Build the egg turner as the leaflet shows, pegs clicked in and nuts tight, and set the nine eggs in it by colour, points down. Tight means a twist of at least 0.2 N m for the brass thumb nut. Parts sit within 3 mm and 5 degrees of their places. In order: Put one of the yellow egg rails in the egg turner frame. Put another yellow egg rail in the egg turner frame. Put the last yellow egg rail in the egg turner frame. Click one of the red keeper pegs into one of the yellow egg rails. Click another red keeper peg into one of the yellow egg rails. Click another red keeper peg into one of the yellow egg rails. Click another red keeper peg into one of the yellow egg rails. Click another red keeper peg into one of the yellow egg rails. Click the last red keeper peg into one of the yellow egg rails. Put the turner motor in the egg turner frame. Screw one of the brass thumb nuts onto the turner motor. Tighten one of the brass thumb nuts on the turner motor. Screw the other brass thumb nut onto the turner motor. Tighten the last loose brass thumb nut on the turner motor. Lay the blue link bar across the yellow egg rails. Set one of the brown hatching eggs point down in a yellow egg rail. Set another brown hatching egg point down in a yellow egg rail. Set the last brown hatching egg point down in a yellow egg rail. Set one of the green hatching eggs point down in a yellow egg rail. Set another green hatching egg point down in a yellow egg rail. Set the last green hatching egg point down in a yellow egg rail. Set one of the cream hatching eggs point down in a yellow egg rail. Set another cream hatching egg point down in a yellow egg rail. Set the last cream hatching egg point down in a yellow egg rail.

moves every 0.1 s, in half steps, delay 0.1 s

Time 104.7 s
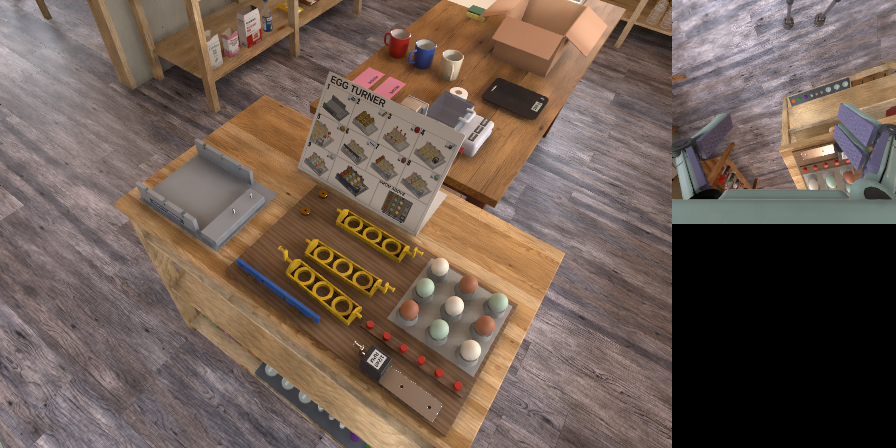C554 R514683244500600500444500583120e481665172

hold
B502502501
B509507503
B518514506
B527521509
B535527511
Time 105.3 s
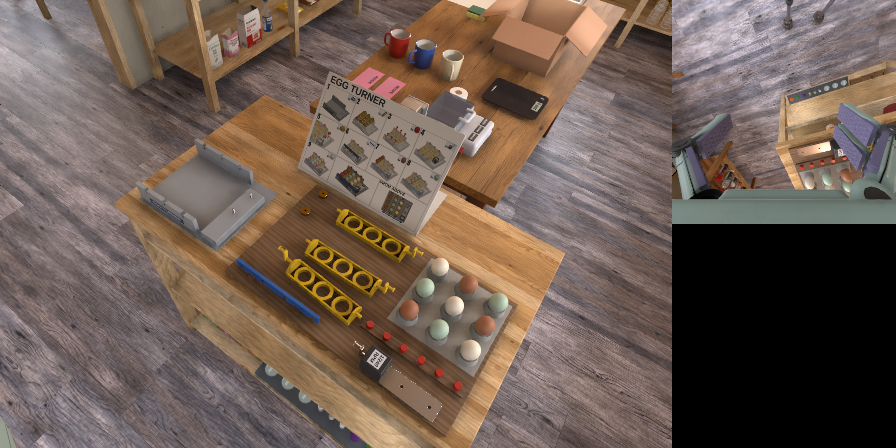C554 R515683251500600500443500582120e483665177

B542533514
B547536515
B552540517
B554542518
B555544518
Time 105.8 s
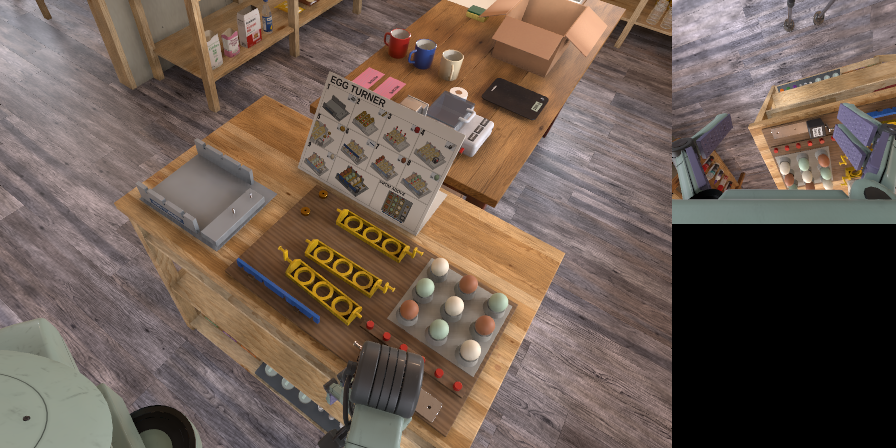C554 R522683287500600500439500579120e493665208

B554543518
B553542518
B548538516
B544534514
B536528512
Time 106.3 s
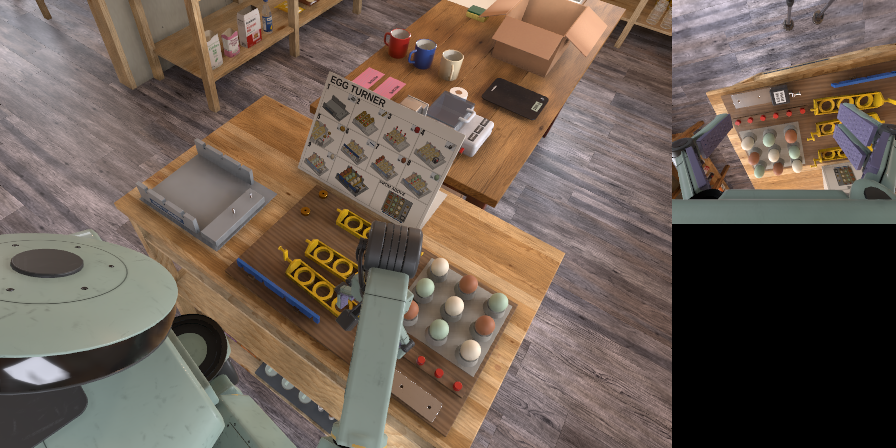C554 R526683328500600500434500575120e503665249

B529523510
B521517507
B513510504
hold
hold
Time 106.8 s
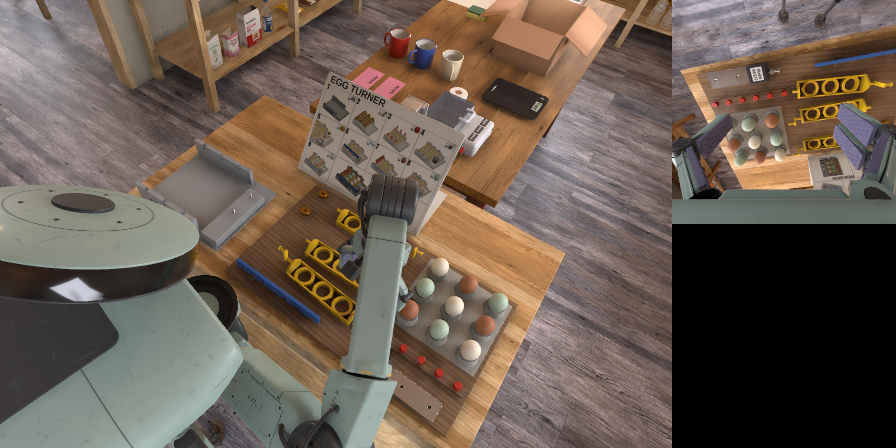C554 R527683347500600500432500573120e507665269

hold
hold
hold
hold
hold
E495504
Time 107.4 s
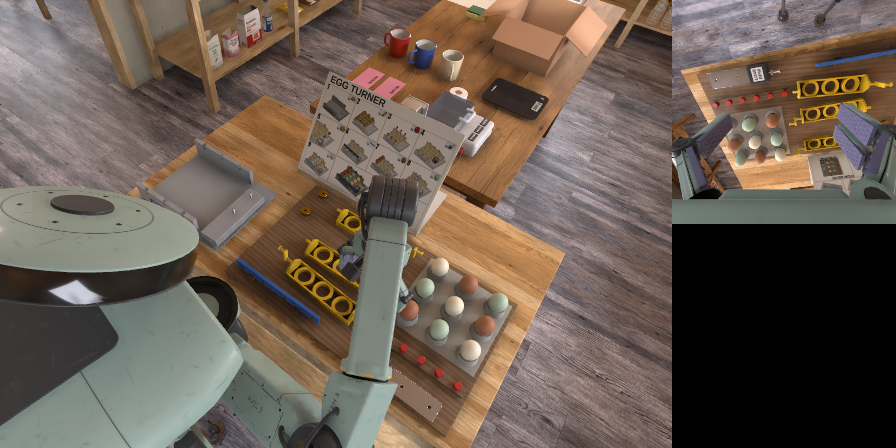C554 R527683346500600500432500573120e507665269

E475519
E450538
E433551
E437548
hold
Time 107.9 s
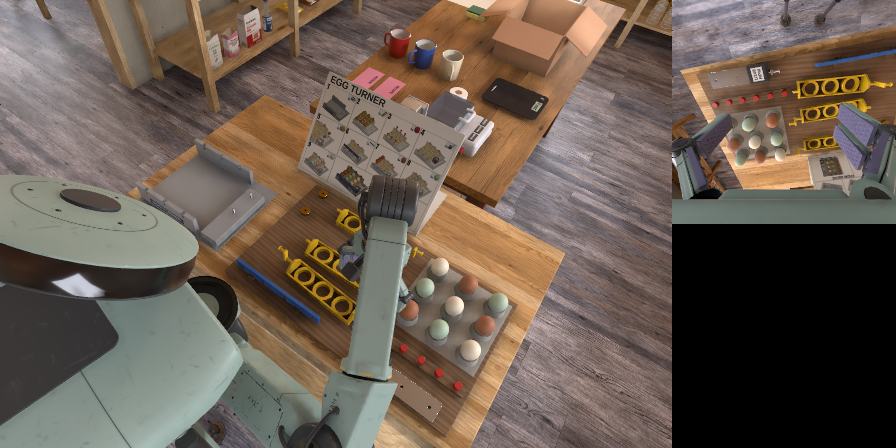C554 R527683346500600500432500573120e507665269

hold
hold
hold
hold
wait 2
R489514523500508500500e510500510
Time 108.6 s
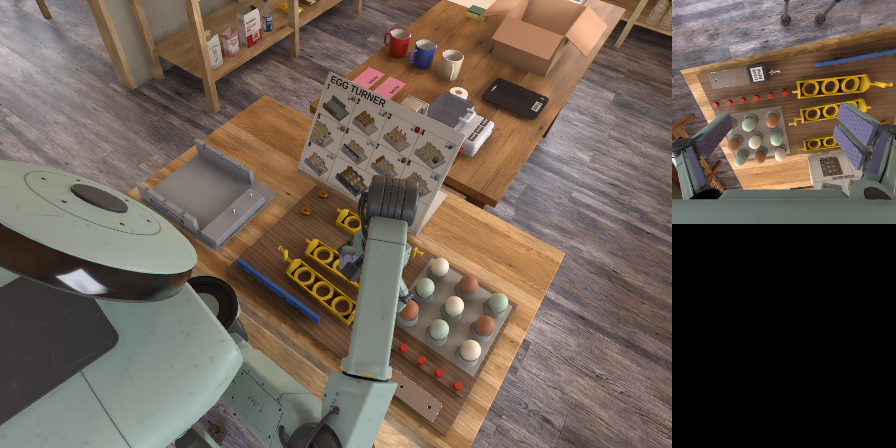C554 R527683346500600500432500573120e507665269

R479530550500520500460e522498523
R470544574500540500460e534498537
R466550582500558500460e541498546
R464552586500566500460e540492555
R463552589500570500460e542494561
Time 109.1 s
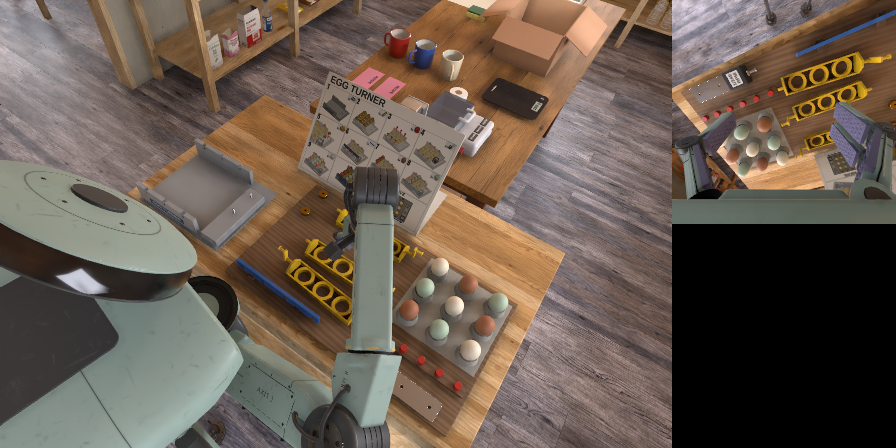C554 R522691359500600500454500589110e513665276

R462554590503570500467e533486562
R462556590503572500500e538492572
R463556589503572500500e545506579
R465560588502570499500e548516586
R467568584502570499500e549532588
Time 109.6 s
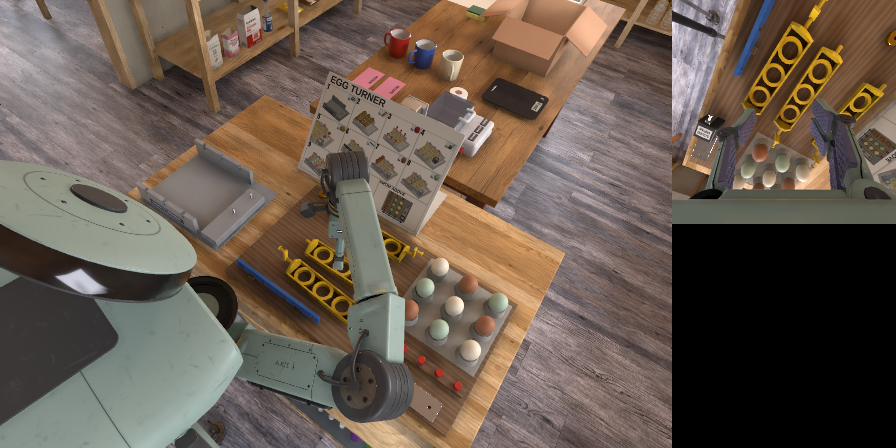C554 R512705382500600499515501599069e523662295

R468574575503566500500e542534581
R475578558503546500500e533538562
R484576542502524499500e532552551
R492564523503510500500e524552529
R497548510
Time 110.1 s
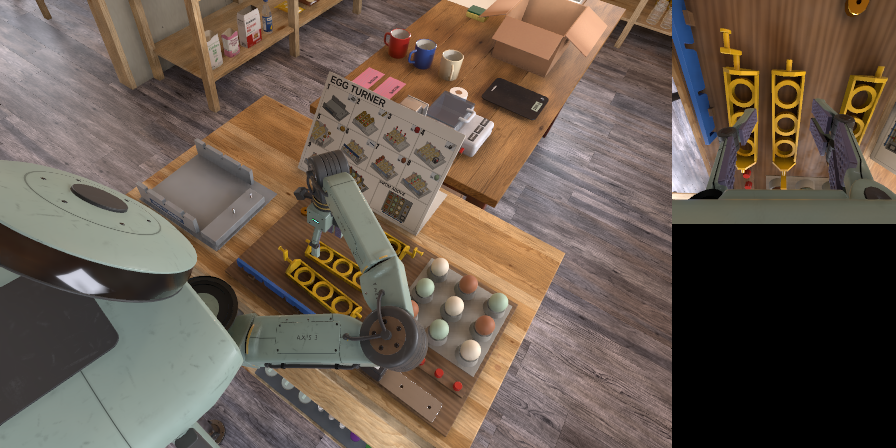C554 R505724399500600499558501582069e534671314

R498526501
hold
hold
hold
hold
hold
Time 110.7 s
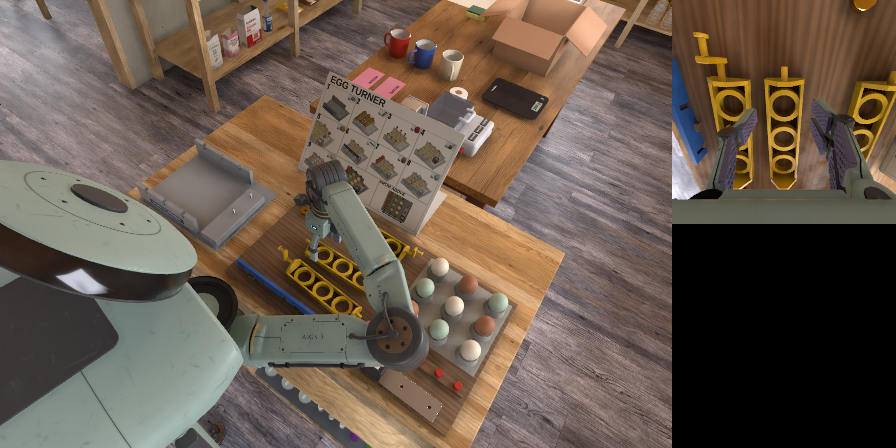C554 R504731400500600500559500581069e535676315

hold
R500522500
R502542499
R500546500
R500534500
R500518500
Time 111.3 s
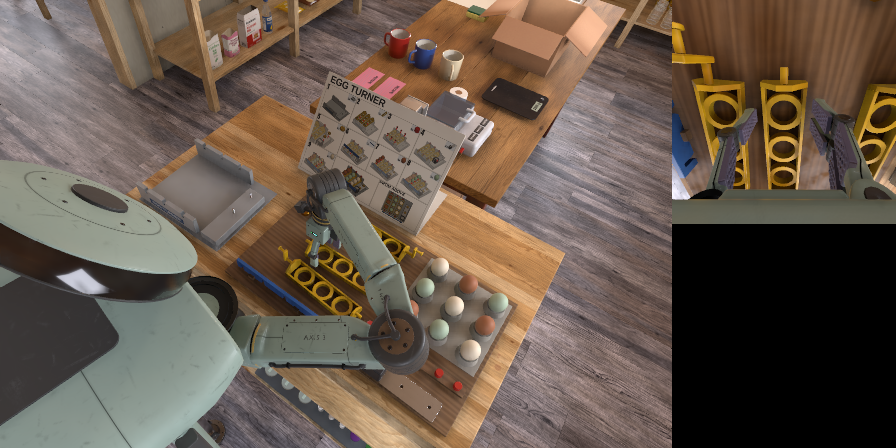C554 R505738400500600500559500581069e536678315

hold
hold
R500500500499500498460
R500500500499500498460
R500500500500500500460
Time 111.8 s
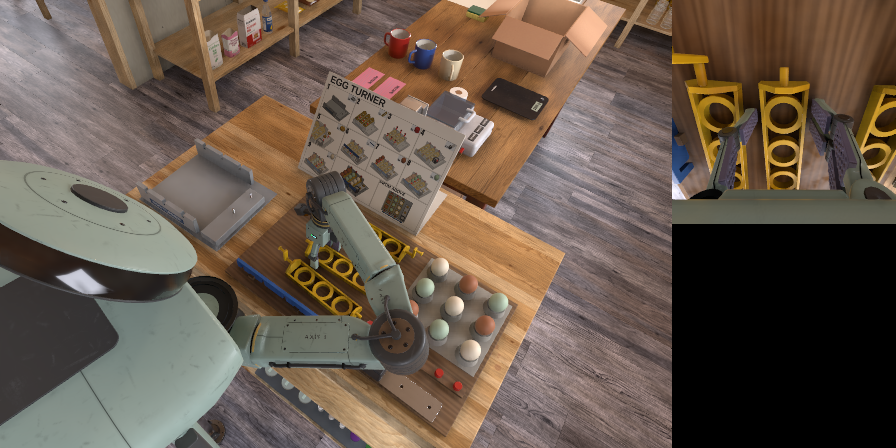C554 R505740400500600500559500581065e537679316

R500500500500500500460
R500500500500500500460
R500500500500500500490
R500500500500500500490
R500500500500500500490
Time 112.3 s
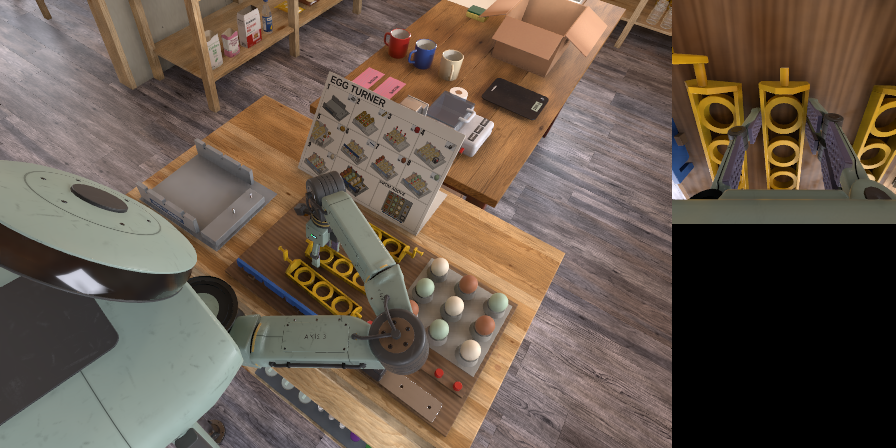C554 R505740400500600500559500581053e537679316

hold
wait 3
R498470501
R495436504
R483412515
R464410529500502500500
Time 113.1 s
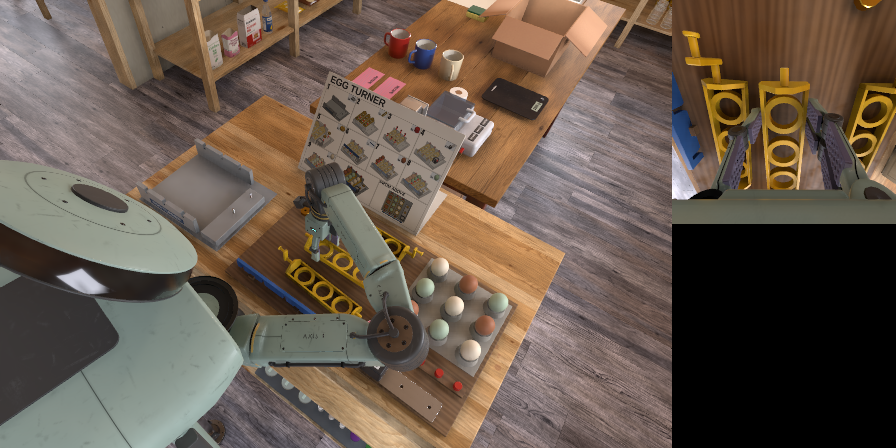C554 R504731401500600500559500581053e536676316

R444424546500512500500
R430444556500522500500e491472593
R426466562500532500500e494488601
R428484560500536500500e494504601
R428494558500538500500e485492591
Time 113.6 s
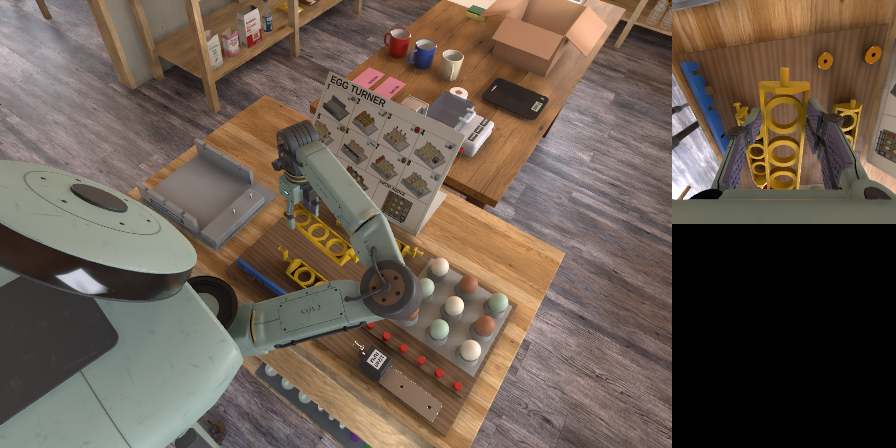C554 R488716414501600500572500569053e533667334

R425498560501540502500e481498593
R429500559501540502500e476500589
R431500558503538500500e475512591
R428500560502540499500e469510592
R427500559500540500500e460496584
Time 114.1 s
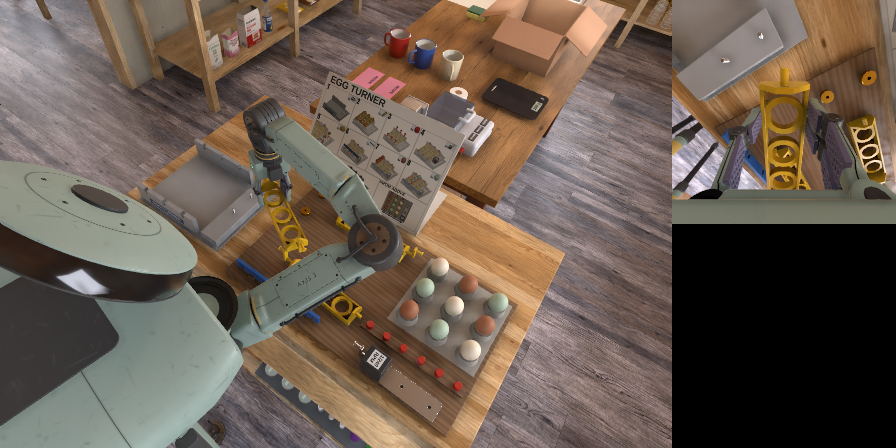C554 R470715429500600500592500540053e528667358

R427500559500540500500e454498583
R429500559503538500500e455510580
R428500560503540500500e448504575
R427502559500540500500
R428500558502538499500
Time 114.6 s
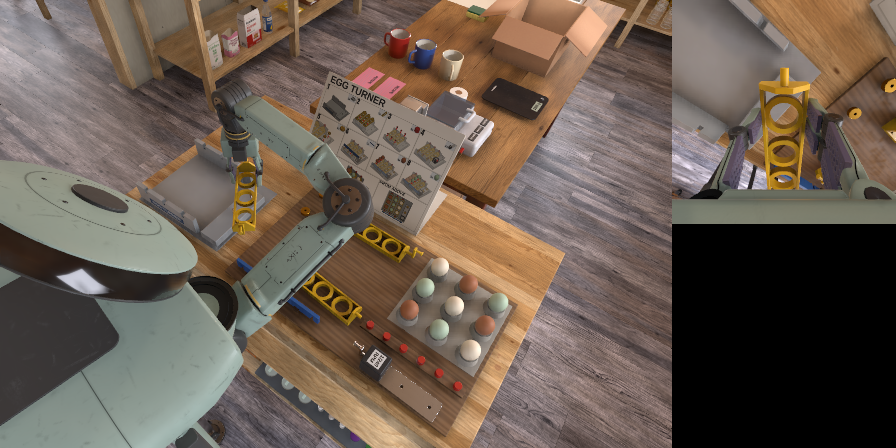C554 R451716445500600499600500504053e516668380

R429498559503538500500e439502562
R429498559503540500500e438520568
R428500560501540502500
R428502558500538500500
R427500559502538499500
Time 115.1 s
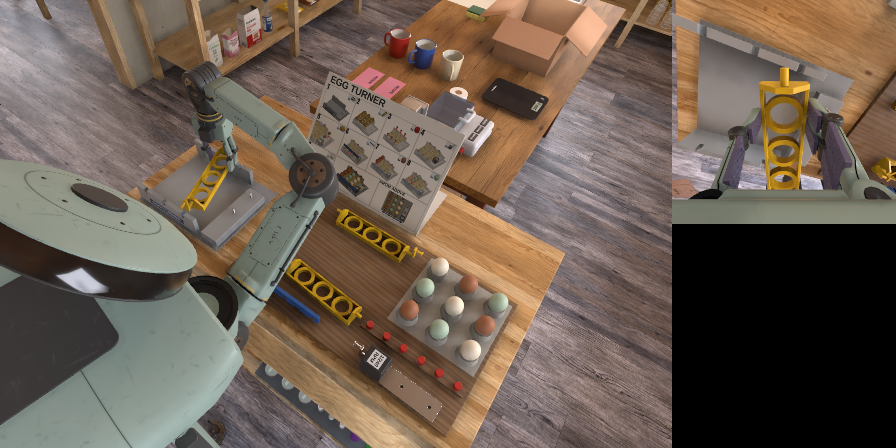C554 R432716460500600499595500469053e499669397

R426504562503538500500
R424508563503536500500
R426518562503526500500
R434526556503512500500
R456534537
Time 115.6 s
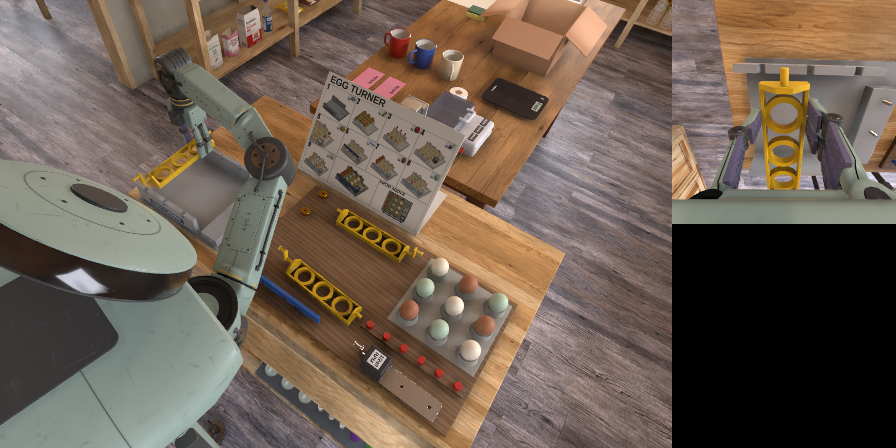C554 R412718475500600499582499443053e475670409

R480536520
R496524505
R501510502500500500500
hold
hold
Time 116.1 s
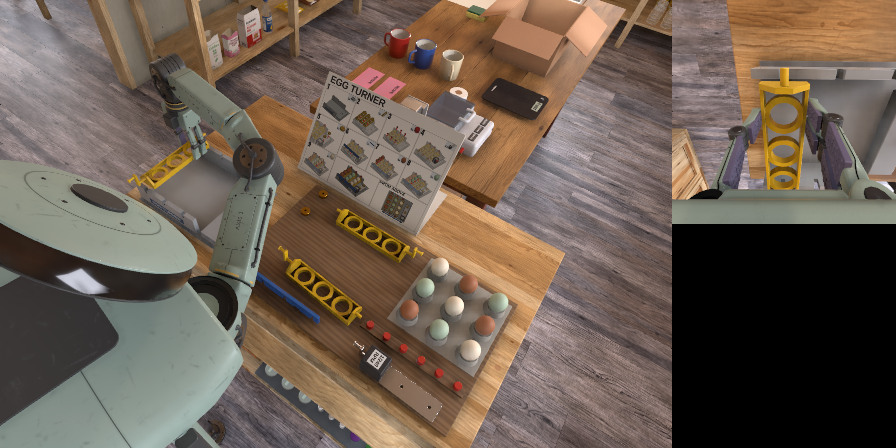C554 R408724479500600500582500443053e468674413

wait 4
R500502500
R500506500
R500508500
R500510500
R500510500
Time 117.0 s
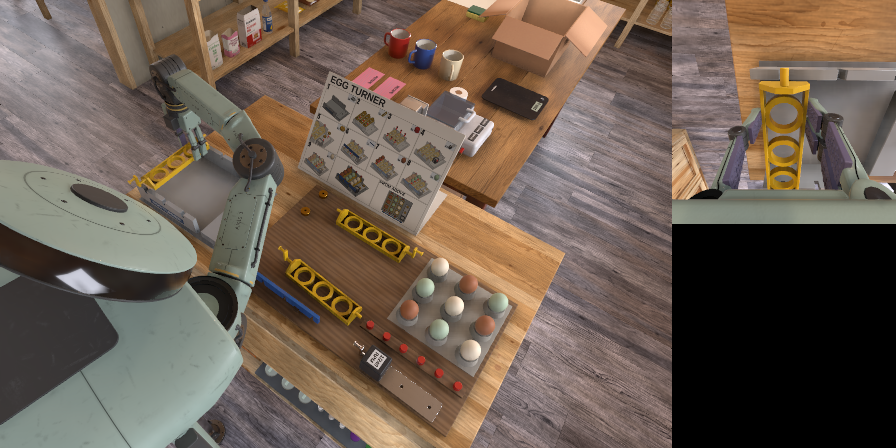C554 R408726479500600500582500443053e468674413

R500512500
R500512500
R500510500
R500510500
R500510500
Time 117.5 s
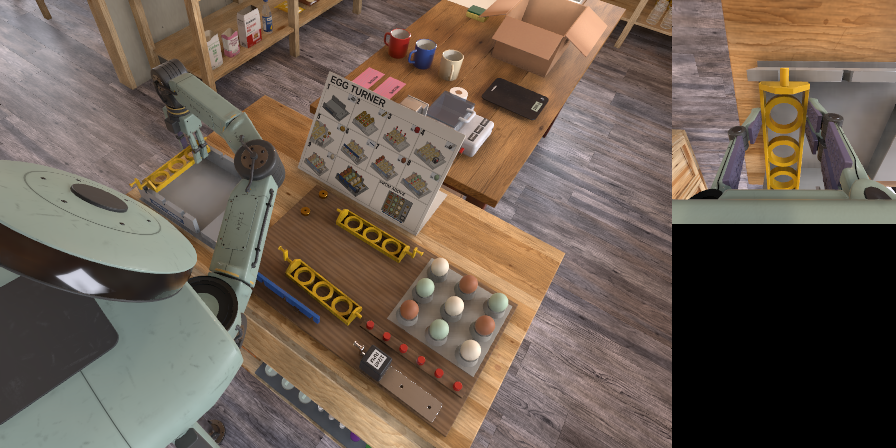C554 R408728479500600500582500443053e469676413

R500512500
R499512498
R499512498
R500510500
R500510500
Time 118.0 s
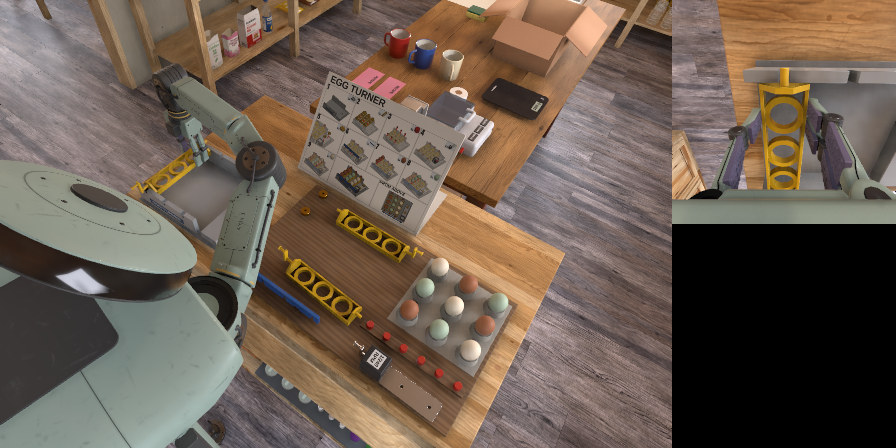C554 R408732479500600500582500443053e469677413

R500510500
R500510500
R500510500
R500510500
R500510500
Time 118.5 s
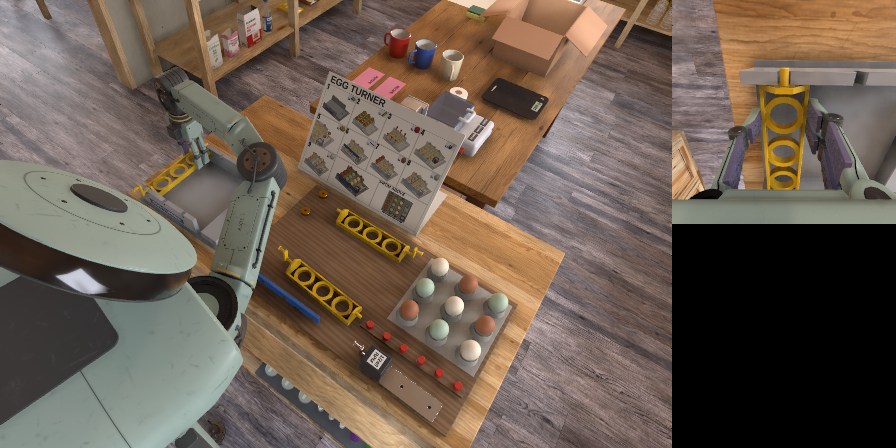C554 R408734479500600500582500443053e470678414

R500510500
R500512500
R500512500
R500510500
R500500500500500500500
hold
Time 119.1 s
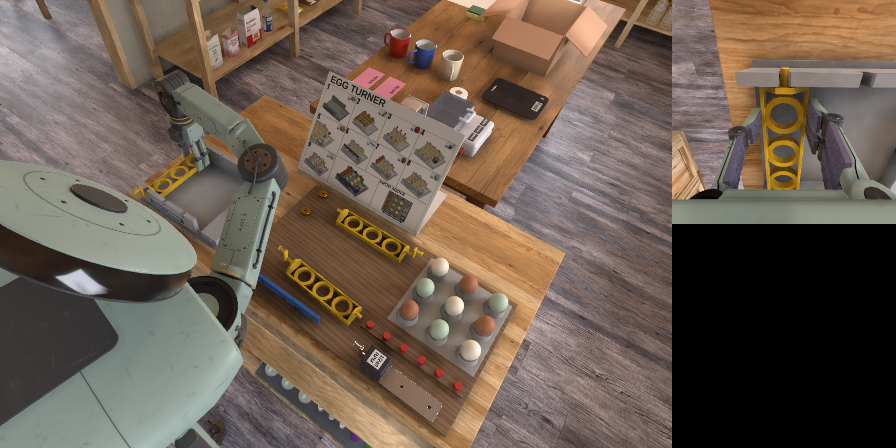C554 R408736479500600500582500443053e470679414

hold
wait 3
R500500500500500500514
R500500500500500500505
hold
hold
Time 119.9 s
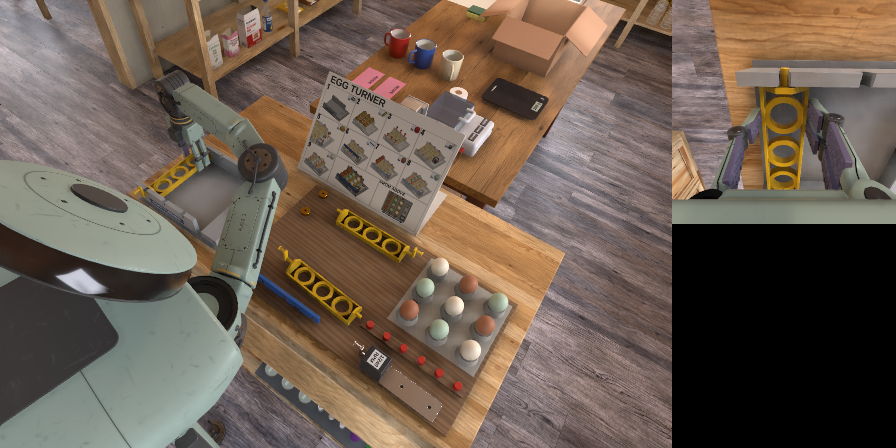C554 R408736479500600500582500443057e470679414

R500488500
R500466500
R509442496500498500500
R528422487
R552422477500492500511
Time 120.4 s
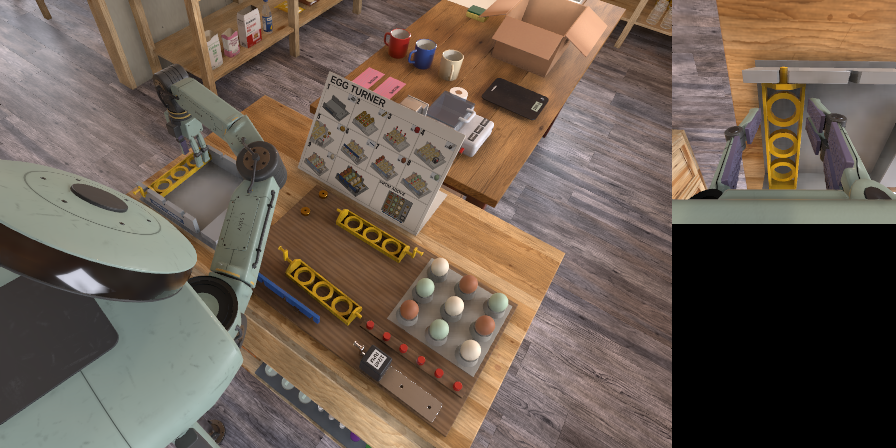C554 R408730479500600500582500443058e470676413

R575440467500482500500
R589464459498472501500
R594482459498464501500
R594492459499462498500
R592498457499460498500
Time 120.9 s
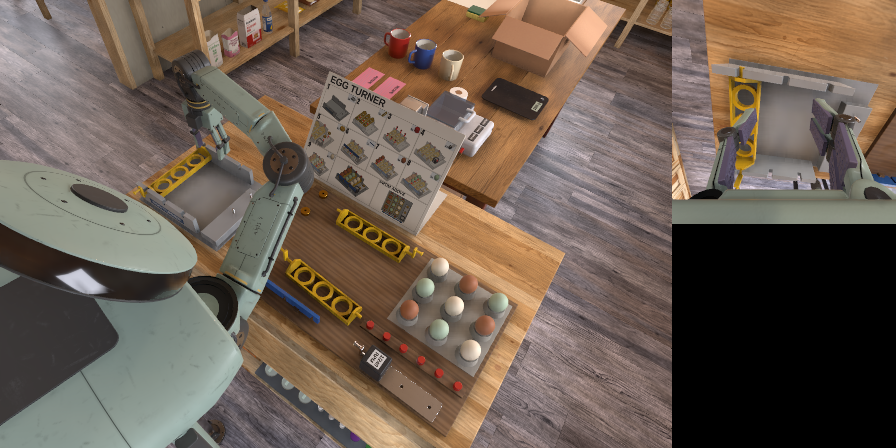C554 R427716470499600500591501459069e487669404

R592500457497460500500
R594502459498460501500
R594502459498462501500
R592502460499462498500
R594500459499460498500
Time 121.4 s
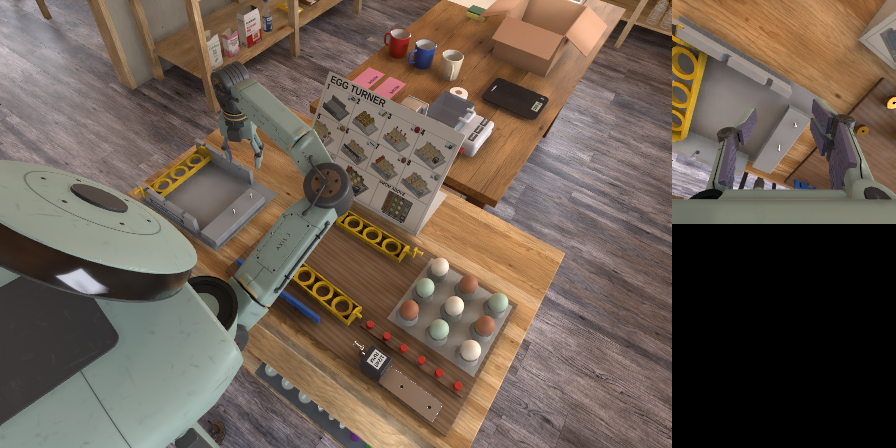C554 R451716460499600500600501493069e508670390

R591500458499460498500
R591500458498462501500
R592500460498462501500
R594500459499462498500e548528440
R591502458499462498500e541522440
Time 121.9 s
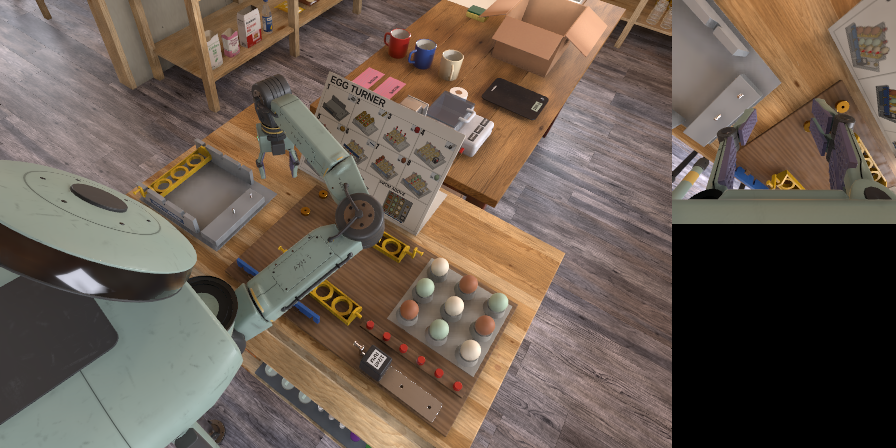C554 R476716449499600500596501529069e523674374

R594502459499460498500e534498428
R593500457497460500500e528490427
R591500458499462498500
R592502460500462500500e523504433
R594510459500462500500e518496430
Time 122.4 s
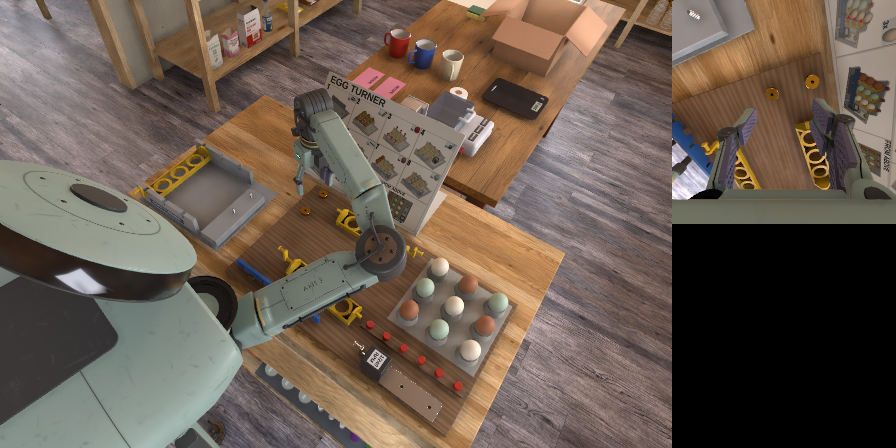C554 R499716438500600500580500560069e532676357

R595516458500464500500e517506435
R589532459499470498500e517520443
R571550468499482498500e517534455
R549558479
R526554488500498500500
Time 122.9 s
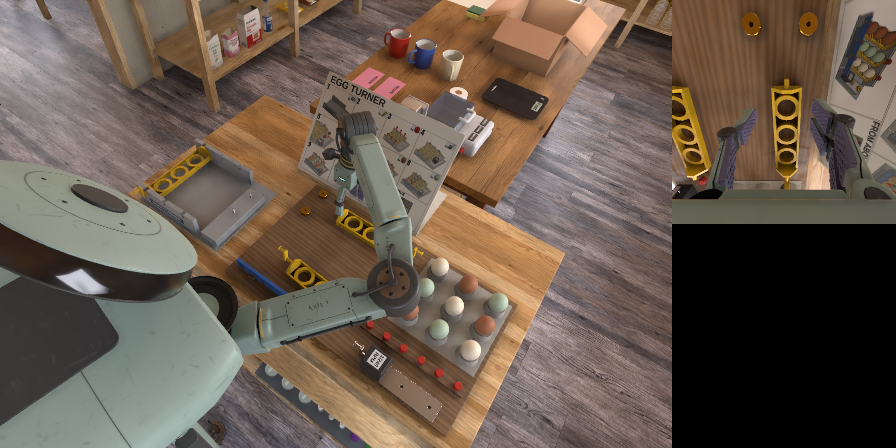C554 R522723428500600500561500580069e537680341

R509538496
R500518500
hold
hold
R500500500
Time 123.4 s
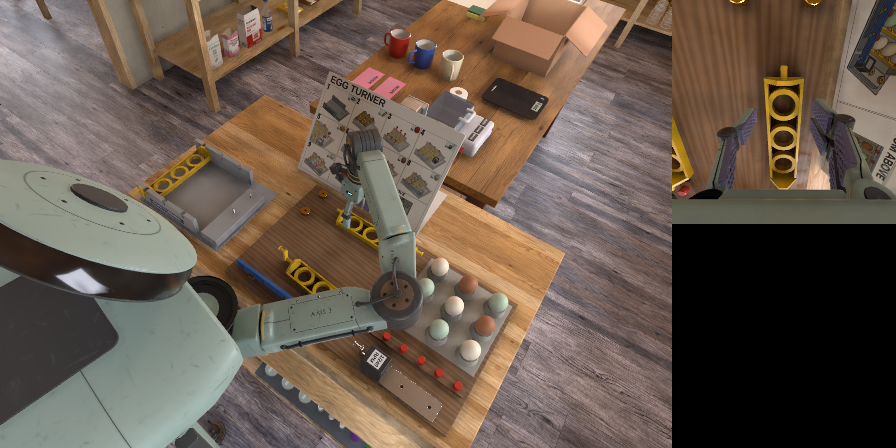C554 R525731426500600500560500580069e539685338

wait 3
R500522500
R500542500
R500548500
R500534500
R499518498
